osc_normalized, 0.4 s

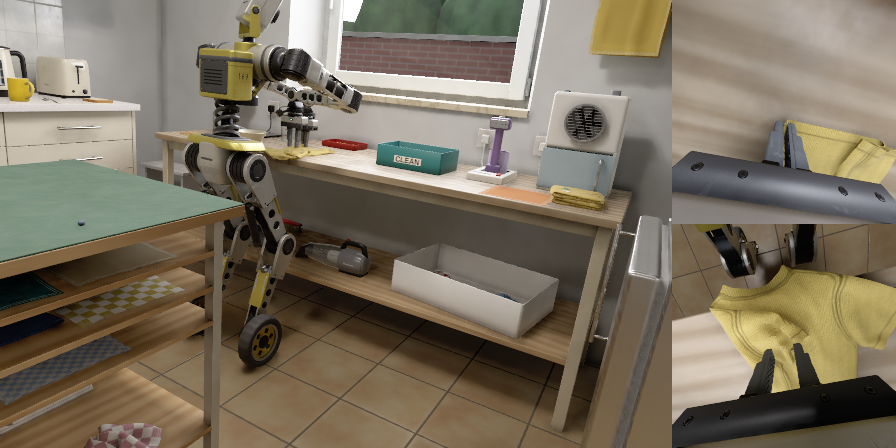R 344 16 828, 0 0 -100, -5 100 0, 27. L 563 125 799, 0 0 -100, 6 -100 0, 4. Base. Camera -1353 -1382 1121, 80 54 -28, 58 -81 8

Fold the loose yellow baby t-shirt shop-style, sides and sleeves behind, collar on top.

[-0.078, 0.004, -0.150, 0.000, 0.000, 0.000, 0.47, 0.000, 0.000, 0.000, 0.000, 0.000, 0.000, 0.88, 0.000, 0.000, 0.000]
